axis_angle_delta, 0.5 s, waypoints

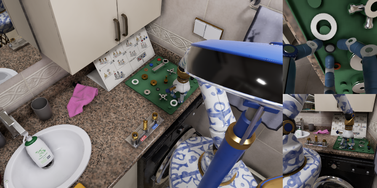R 495 0 20, 0 0 -100, 98 -21 0, 29, tips 0 -23 147, 19 12 147, -19 11 147. Base. Camera -260 428 1071, 61 -17 -77, -26 -97 1

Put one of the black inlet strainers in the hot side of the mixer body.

position: 0.0 0.0 -0.1; rotation: 0.06 -1.00 -0.01 0.1; gripper: 1.3; thumb: 0.0 1.0 0.0; index: -0.7 -0.4 0.0; middle: 0.7 -0.4 0.0
base: 0.0 0.0 0.0
